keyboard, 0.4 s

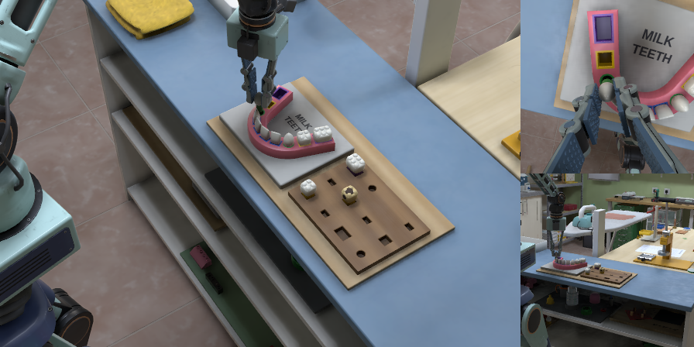R -24 1143 1187, 0 100 1, 90 1 -44, 18. Base. Camera 1239, -1 76 65, 100 2 0

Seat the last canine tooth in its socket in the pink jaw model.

> f24 x18
